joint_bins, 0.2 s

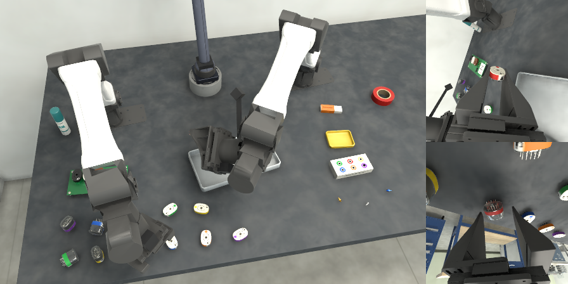R joints 3 28 91 47 79 -35, 473 -272 24, 23 20 -95, -64 77 0, 51. L joints 40 39 79 57 27 33, 264 -87 119, -54 -71 -46, -11 60 -79, 23. Camera 788 -183 820, -56 15 -81, 26 97 -1

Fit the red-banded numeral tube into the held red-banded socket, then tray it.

128 129 132 121 128 129 174 128 128 128 128 128 128 45
